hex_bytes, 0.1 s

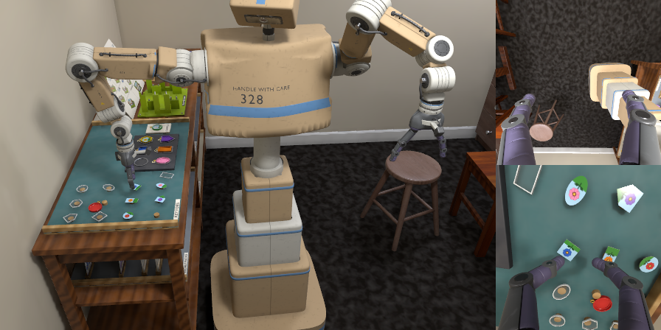R -444 1006 1323, 0 100 0, 19 0 -98, 41, tips 0 -29 146, 0 28 147. L 481 726 1063, 0 100 0, -99 0 -11, 126, tips 0 75 146, 0 -74 147. Base. Camera 1070, -1 58 82, 100 1 0

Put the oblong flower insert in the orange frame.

7FC8DB82D7F17FC8D2AD7800800800800800800800800800800800800000800800800800800800800800800
